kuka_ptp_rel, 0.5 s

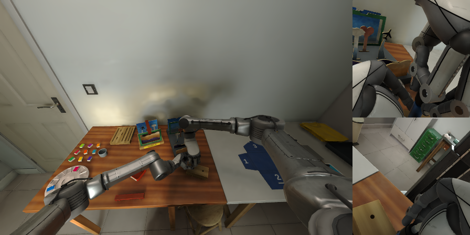R joints 63 46 -71 98 108 -99 -117, 522 -196 120, 0 1 -100, -100 -2 0, 21, tips 15 32 134, 26 68 135, 7 69 135, -11 44 72. L joints 45 22 -66 86 -143 24 -101, 522 -191 73, -20 -76 -62, -97 26 0, 3, tips 17 -38 133, 18 -65 134, 7 -48 68, -12 -47 60. Torso joints 791. Base. Camera 143 -18 726, 79 -16 -59, -19 -98 0

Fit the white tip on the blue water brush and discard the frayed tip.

R: PTP_REL {A1 -2.71, A2 3.06, A3 3.35, A4 0.17, A5 2.85, A6 6.72, A7 11.92}
R: GRIP(1.2)
R: SET_thumb({thumb_x 1.0, thumb_y 7.9, thumb_z -1.5})
R: SET_index({index_x -0.9, index_y -4.4, index_z -1.3})
R: SET_middle({middle_x -0.4, middle_y -4.4, middle_z -1.4})
R: SET_ring({ring_x 0.0, ring_y 0.0, ring_z -2.1})
L: GRIP(0.0)
